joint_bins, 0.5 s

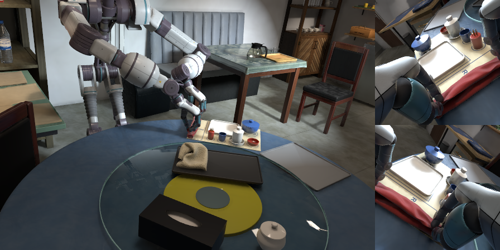R joints 107 8 -116 75 76 -27 26, 754 223 47, -3 2 -100, 58 82 0, 0, tips 21 53 151, 30 69 154, 6 66 152. L joints 47 57 -47 120 18 -92 94, 612 343 46, 3 -2 -100, -71 -71 -1, 0, tips 22 -54 150, 29 -71 154, 6 -67 152. Torso joints 483. Base. Camera 2048 -608 794, -76 48 -43, 49 86 9

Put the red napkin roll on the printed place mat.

128 129 128 129 127 128 129 0 128 128 128 128 128 128 128 128 128 128 127 128 129 129 127 128 1 128 128 128 128 128 128 128 128 128 128 128 128 128
